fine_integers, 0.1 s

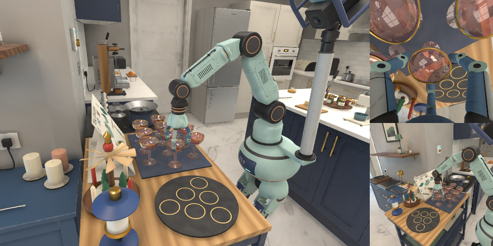R 482 4 123, 0 0 -100, -48 88 0, 80, tips 0 -52 147, 40 23 147, -40 22 147. Base. Camera 792 816 585, -36 -85 -38, -93 37 6
48167,388,12275,-7772,30391,-5,8010,0,-5245,14704,4027,2251,14663,-3978,2223,14663,0,0,0

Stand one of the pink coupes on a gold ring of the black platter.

48166,382,12288,-7771,30390,-3,6358,0,-4202,14602,2547,1468,14377,-2501,1432,14378,-20,-28,1
